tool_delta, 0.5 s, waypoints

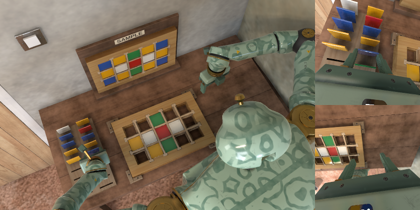R 195 1159 624, -1 100 0, 84 1 54, 72. L -301 1322 390, -26 77 59, 92 0 40, 55. Base. Camera 1384, -2 91 42, 100 2 0

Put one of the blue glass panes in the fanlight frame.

R500500500 L538518437501485476490 B500500500
